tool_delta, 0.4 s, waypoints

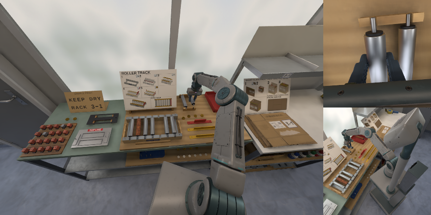R 263 651 673, 0 100 0, -100 0 -8, 31. Base. Head 18 48. Camera 734, 0 74 67, 100 0 0

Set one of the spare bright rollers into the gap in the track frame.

R578543458500500500469 B500500500
